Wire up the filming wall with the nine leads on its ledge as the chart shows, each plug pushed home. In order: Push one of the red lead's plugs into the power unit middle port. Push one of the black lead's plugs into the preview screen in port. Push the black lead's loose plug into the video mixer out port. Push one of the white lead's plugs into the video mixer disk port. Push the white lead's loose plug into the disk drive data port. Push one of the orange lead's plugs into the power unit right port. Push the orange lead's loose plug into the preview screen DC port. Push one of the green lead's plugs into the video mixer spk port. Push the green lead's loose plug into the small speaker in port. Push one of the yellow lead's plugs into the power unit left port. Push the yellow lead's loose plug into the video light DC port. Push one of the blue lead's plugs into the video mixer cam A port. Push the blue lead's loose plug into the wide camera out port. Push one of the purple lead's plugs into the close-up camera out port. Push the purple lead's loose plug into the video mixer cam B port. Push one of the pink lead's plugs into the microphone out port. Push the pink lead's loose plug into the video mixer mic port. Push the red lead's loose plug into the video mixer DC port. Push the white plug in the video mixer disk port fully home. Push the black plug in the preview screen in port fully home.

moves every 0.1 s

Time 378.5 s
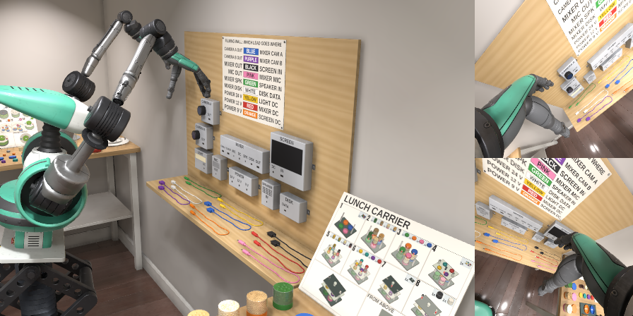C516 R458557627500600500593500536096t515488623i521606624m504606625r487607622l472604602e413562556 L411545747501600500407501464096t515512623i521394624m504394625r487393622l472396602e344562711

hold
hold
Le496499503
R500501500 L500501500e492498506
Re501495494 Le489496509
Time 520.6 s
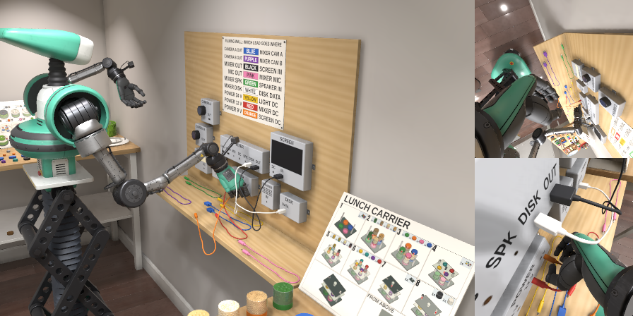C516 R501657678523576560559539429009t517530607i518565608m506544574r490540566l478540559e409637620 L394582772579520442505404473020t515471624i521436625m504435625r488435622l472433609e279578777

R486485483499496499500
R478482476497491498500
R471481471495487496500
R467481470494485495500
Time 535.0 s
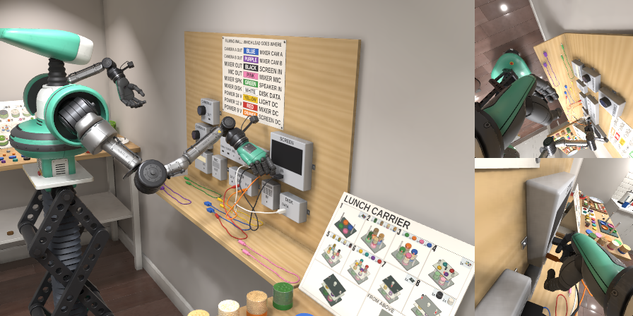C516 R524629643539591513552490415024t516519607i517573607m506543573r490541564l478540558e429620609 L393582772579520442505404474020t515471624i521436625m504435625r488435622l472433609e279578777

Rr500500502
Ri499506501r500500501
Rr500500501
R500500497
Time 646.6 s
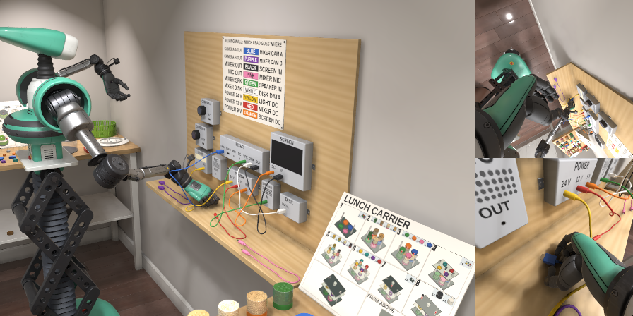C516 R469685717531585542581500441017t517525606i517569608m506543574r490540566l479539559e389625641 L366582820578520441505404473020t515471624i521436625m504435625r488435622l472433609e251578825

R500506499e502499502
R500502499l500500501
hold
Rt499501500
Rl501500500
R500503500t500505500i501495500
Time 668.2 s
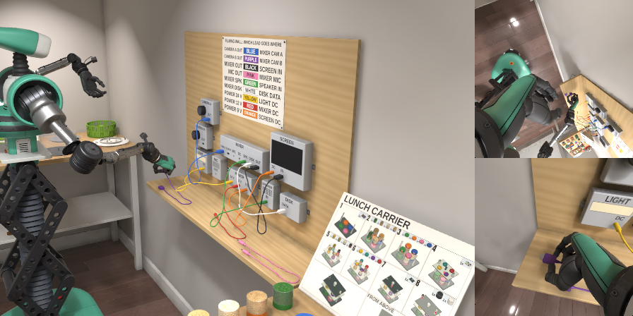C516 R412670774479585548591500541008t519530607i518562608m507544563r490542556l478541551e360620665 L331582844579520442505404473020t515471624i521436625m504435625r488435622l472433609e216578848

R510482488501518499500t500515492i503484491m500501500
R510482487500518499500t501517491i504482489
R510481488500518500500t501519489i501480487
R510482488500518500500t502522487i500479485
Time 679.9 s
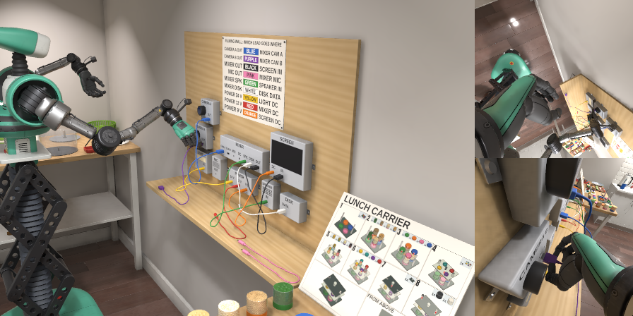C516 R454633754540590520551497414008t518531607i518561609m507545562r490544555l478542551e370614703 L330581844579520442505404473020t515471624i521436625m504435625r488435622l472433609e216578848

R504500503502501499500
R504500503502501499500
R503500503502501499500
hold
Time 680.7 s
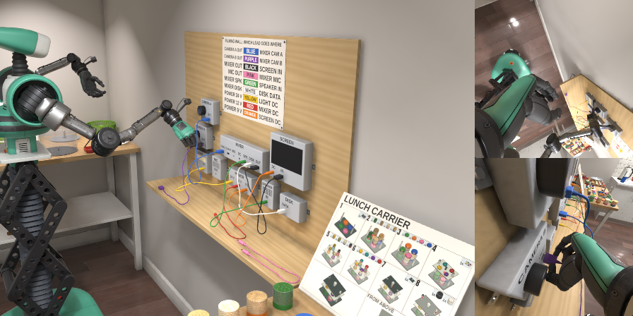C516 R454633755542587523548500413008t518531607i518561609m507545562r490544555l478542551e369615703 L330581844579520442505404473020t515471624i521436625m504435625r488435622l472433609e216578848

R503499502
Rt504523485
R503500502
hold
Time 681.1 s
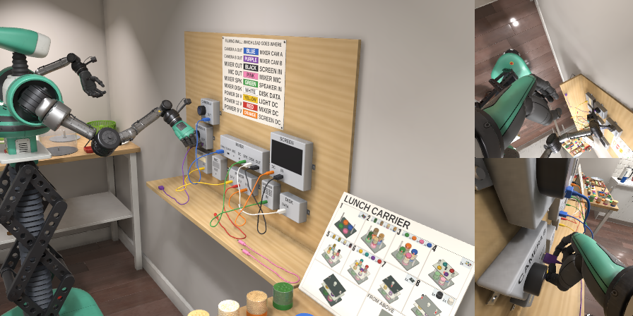C516 R454633755542588523549500413008t518531607i518561609m507545562r490544555l478542551e369615703 L330581844579520442505404473020t515471624i521436625m504435625r488435622l472433609e216578848

hold
hold
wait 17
Rt505524485
hold
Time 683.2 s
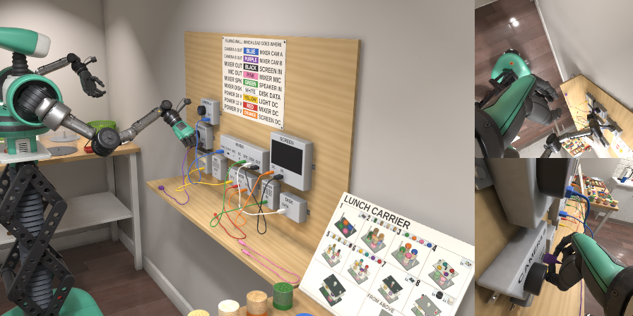C516 R454633755542588523549500413008t518530608i518561609m507545562r490544555l478542551e369615703 L330581844579520442505404473020t515471624i521436625m504435625r488435622l472433609e216578848

hold
R503499501
hold
R503500501
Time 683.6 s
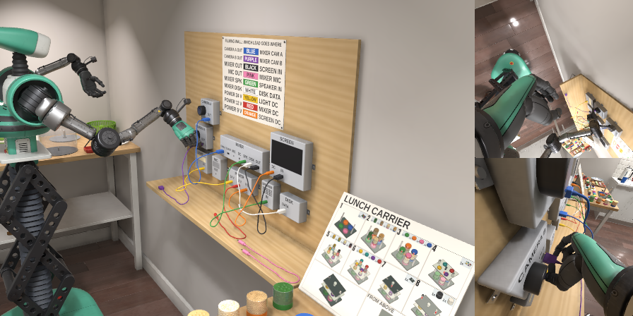C516 R454633755542588523549500413008t519530608i518561609m507545562r490544555l478542551e369615702 L330581844579520442505404473020t515471624i521436625m504435625r488435622l472433609e216578848

hold
R502499500
R501499501
R501500500
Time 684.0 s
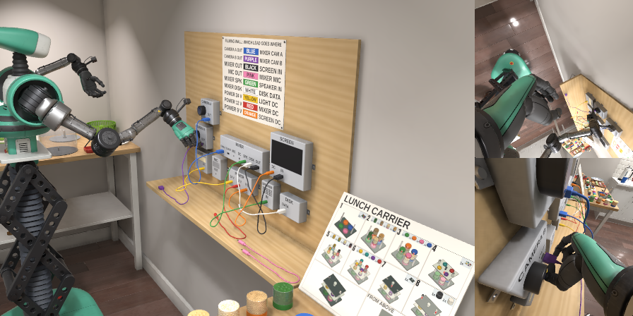C516 R454633755542588523549500413008t519530608i518561609m507545562r490544555l478542551e369615702 L330581844579520442505404473020t515471624i521436625m504435625r488435622l472433609e216578848

R501500499
R501498499
R501498498
R501500497
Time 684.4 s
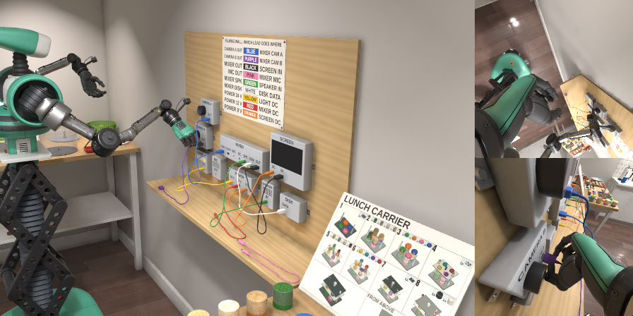C516 R454633755542588523549500413008t520530608i519561609m507545562r490544555l478542551e369615702 L330582844579520442505404473020t515471624i521436625m504435625r488435622l472433609e216578848

R502500497
hold
R502499499
R503499500
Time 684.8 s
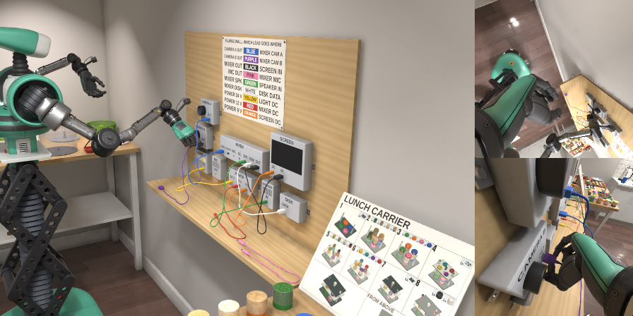C516 R454633755542588523549500413008t520530608i519561609m507545562r490544555l478542551e369615702 L330582844579520442505404473020t515471624i521436625m504435625r488435622l472433609e216578848

hold
R504499500
R504499501
R504499500
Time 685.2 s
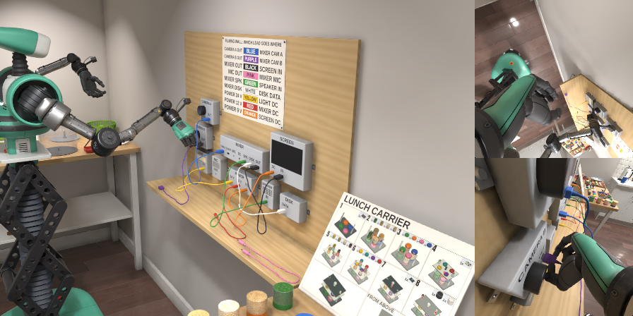C516 R454633755542588523549500413008t519530608i518561609m507545562r490544555l478542551e369615702 L330581844579520442505404473020t515471624i521436625m504435625r488435622l472433609e216578848

R503501498
hold
R502502499
R501501498
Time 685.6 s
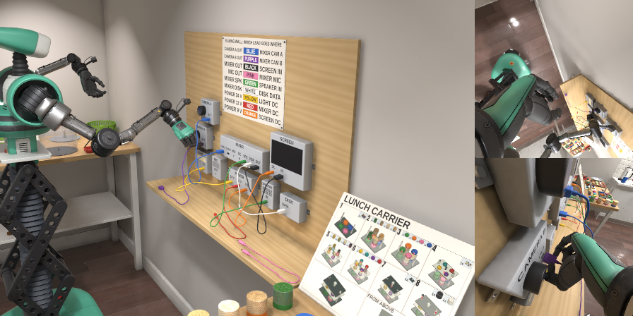C516 R454633755543587523549500413008t520530608i519561609m507545562r490544555l478542551e369615702 L330581844579520442505404473020t515471624i521436625m504435625r488435622l472433609e216578848

R502500499
hold
R503499500
hold
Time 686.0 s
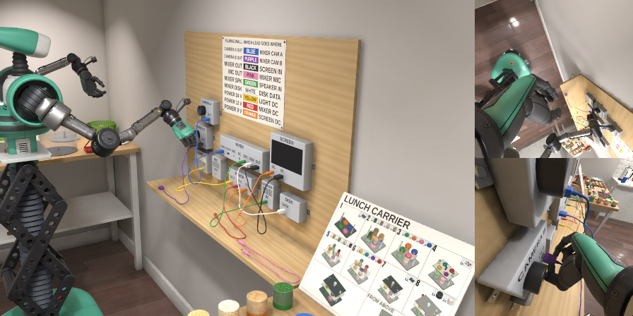C516 R454633755542588523549499413008t520530608i519561609m507545562r490544555l478542551e369615702 L330581844579520442505404473020t515471624i521436625m504435625r488435622l472433609e216578848

R504500500
R503501500
R501500500
hold
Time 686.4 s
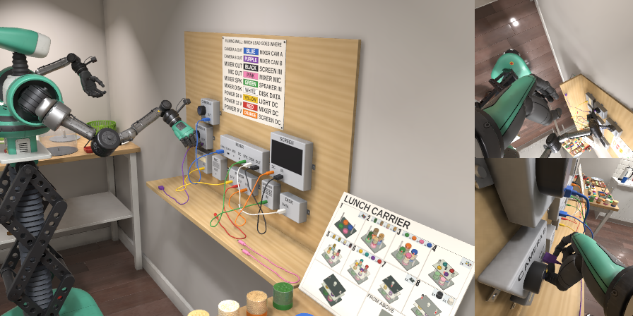C516 R454633755543587523549499413008t520530608i518561609m507545562r490544555l478542551e369615702 L330581844579520442505404473020t515471624i521436625m504435625r488435622l472433609e216578848

hold
R500500500
R501499500
R500498499
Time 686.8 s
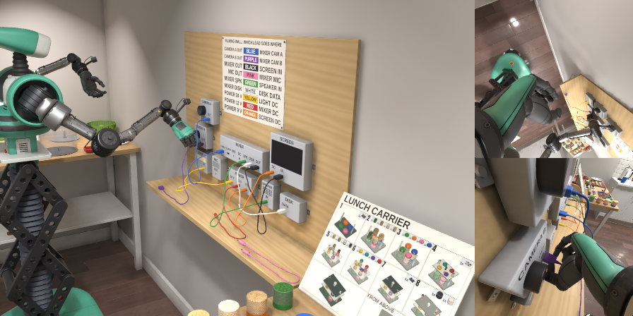C516 R454633755542588523549499413008t520530608i518561609m507545562r490544555l478542551e369615702 L330581844579520442505404473020t515471624i521436625m504435625r488435622l472433609e216578848

R500498498
R501499499
R502499500
R502498500
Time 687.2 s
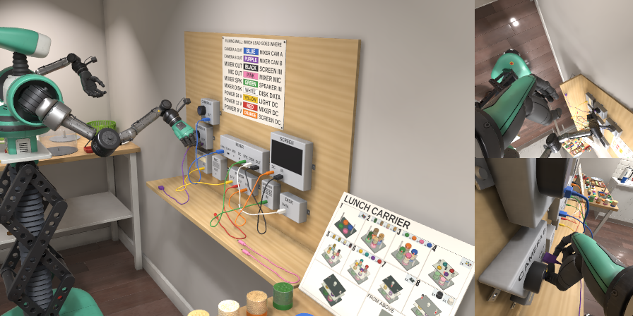C516 R453633755542588523549500413008t520530608i518561609m507545562r490544555l478542551e369615702 L330581844579520442505404473020t515471624i521436625m504435625r488435622l472433609e216578848

hold
R503499500
hold
hold
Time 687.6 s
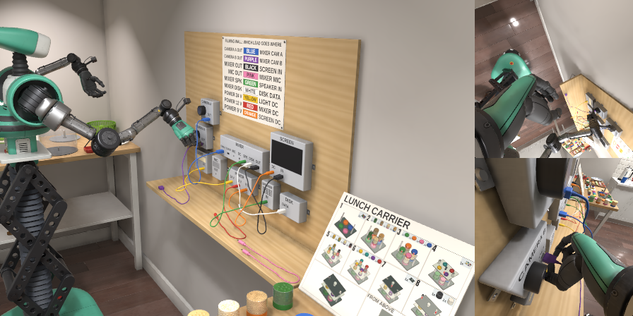C516 R454633755542588523549500413008t520530608i518561609m507545562r490544555l478542551e369615703 L330581844579520442505404473020t515471624i521436625m504435625r488435622l472433609e216578848

R502499499
R502499498
hold
R502499497
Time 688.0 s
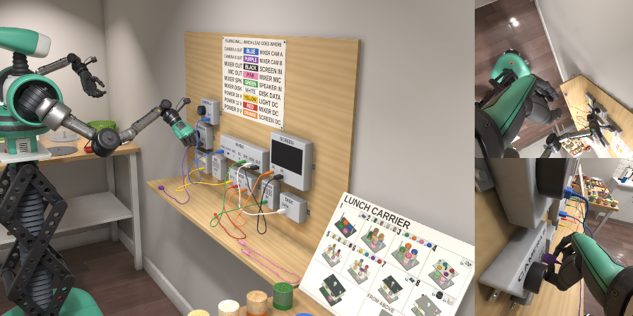C516 R454633755542588523549500413008t520530608i518561609m507545562r490544555l478542551e369615702 L330582844579520442505404473020t515471624i521436625m504435625r488435622l472433609e216578848

R501499497
R501500499
R502500500
hold
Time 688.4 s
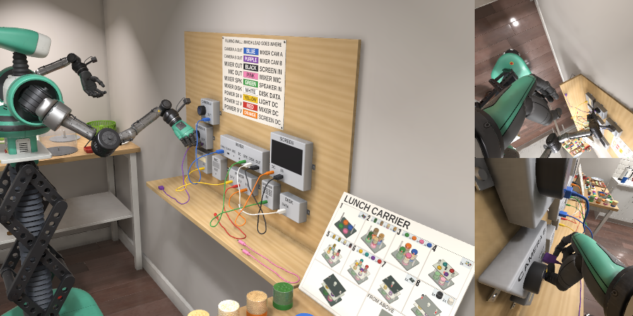C516 R454633755542588523549500413008t520530608i518561609m507545562r490544555l478542551e369615702 L330582844579520442505404473020t515471624i521436625m504435625r488435622l472433609e216578848

R503499500
hold
R504499499
R504499498
R503500496
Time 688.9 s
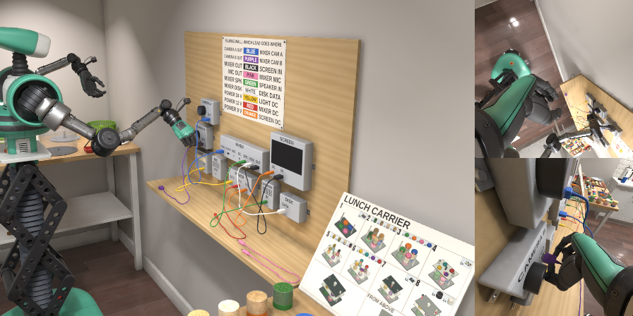C516 R454633755542588523549500413008t520530608i518561609m507545562r490544555l478542551e369615702 L330581844579520442505404473020t515471624i521436625m504435625r488435622l472433609e216578848

R502500498
R502500500
hold
R503499501
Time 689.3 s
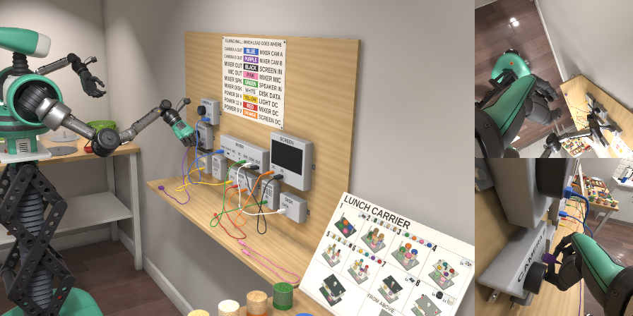C516 R454633755542588523549500413008t520530608i518561609m507545562r490544555l478542551e369615702 L330581844579520442505404473020t515471624i521436625m504435625r488435622l472433609e216578848

R504500501
R504500500
R503501498
R503501497
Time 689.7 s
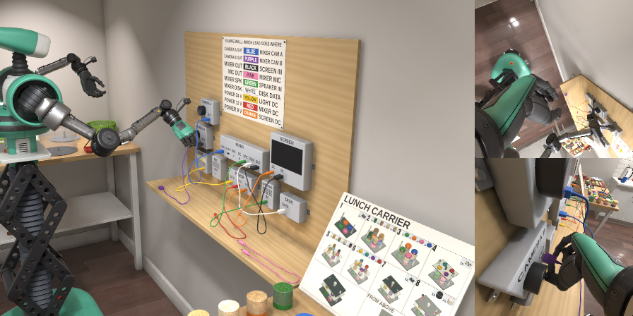C516 R454633755542587524549500413008t520530608i518561609m507545562r490544555l478542551e369615702 L330581844579520442505404473020t515471624i521436625m504435625r488435622l472433609e216578848

R503502497
R502502497
R501501499
R502500500
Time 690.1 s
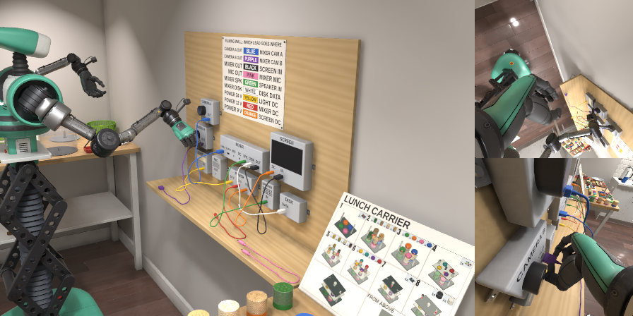C516 R454634755542587524549500413008t520530608i519561609m507545562r490544555l478542551e369615702 L330582844579520442505404473020t515471624i521436625m504435625r488435622l472433609e216578848

hold
R503500500
hold
hold
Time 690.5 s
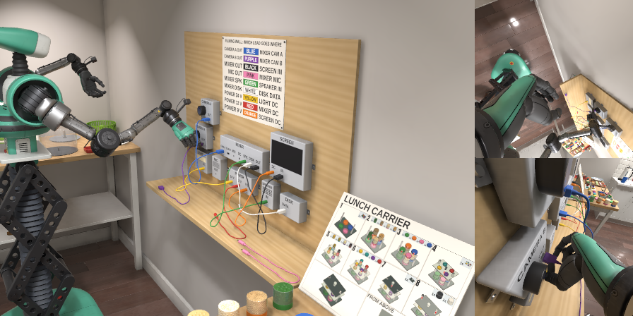C516 R454634755542587523549500413008t520530607i519560608m507545562r490544555l478542551e369615702 L330581844579520442505404473020t515471624i521436625m504435625r488435622l472433609e216578848

R502501499
R502502498
R501502499
R500501499
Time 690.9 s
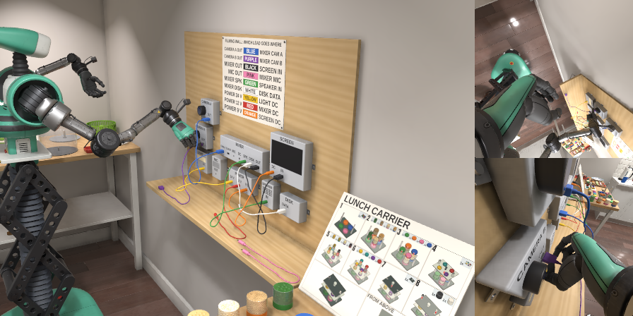C516 R454634755543587523549499413007t521530607i519560608m507545562r490544555l478542551e369616702 L330582844579520442505404473020t515471624i521436625m504435625r488435622l472433609e216578848

R500501499
R500501499
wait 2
R501500499
R502499498
R503497498
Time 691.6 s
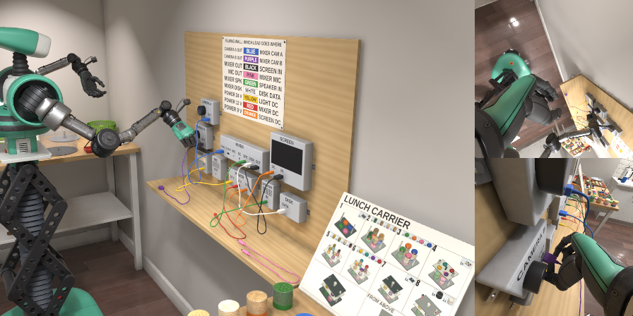C516 R454634755542588523549500413008t521530607i519560608m507545562r490544555l478542551e369616702 L330582844579520442505404473020t515471624i521436625m504435625r488435622l472433609e216578848

R504496498
R505495499
R506496500501502500500
R507498501501503500500
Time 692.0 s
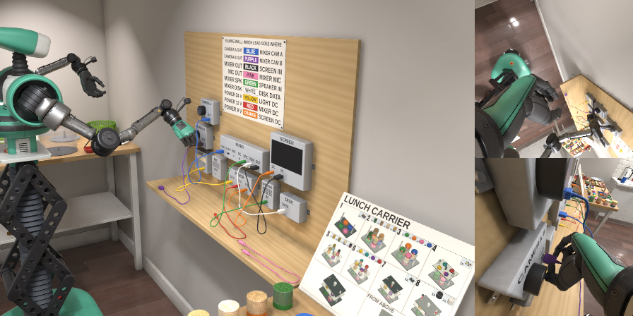C516 R454633755542588523548500412008t519530607i518561609m507545562r490544555l478542551e369615703 L330581844579520442505404473020t515471624i521436625m504435625r488435622l472433609e216578848

R507499502500504500500
R508499503500504499500
R509499504500503499500
R509499505501503500500
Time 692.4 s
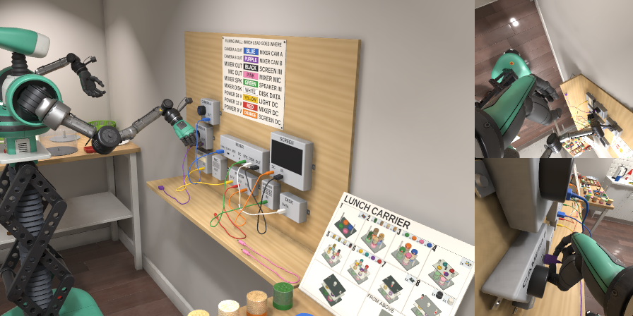C516 R455633755544588521544499410007t517531607i518561609m507545562r490544555l478542551e369613706 L330581844579520442505404473020t515471624i521436625m504435625r488435622l472433609e216578848

R510500505
R509500504t504523485
hold
hold
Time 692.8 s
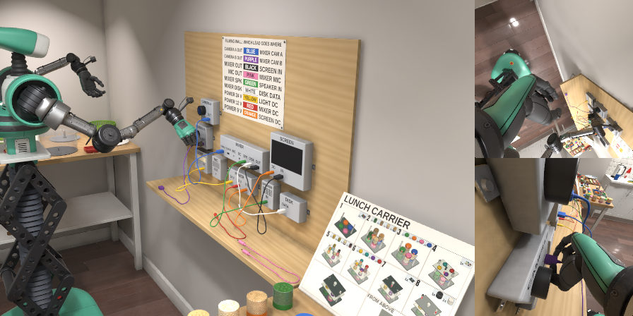C516 R456632756544587521543500410007t515531607i518562609m507545562r490544555l478542551e370612707 L330581843579520442505404473020t515471624i521436625m504435625r488435622l472433609e216578848

hold
hold
R505501501500497500500
R503501500500494500500
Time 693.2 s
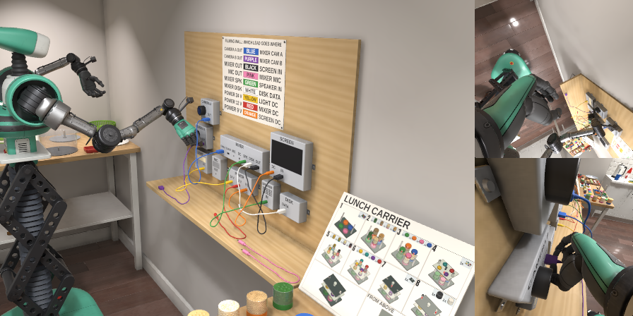C516 R456632756544587522545500411007t515531607i518562609m507545562r490544555l478542551e370613706 L330581844579520442505404473020t515471624i521436625m504435625r488435622l472433609e216578848

R500501499500493501500
R498500499500494501500
R498500499500496500500
hold
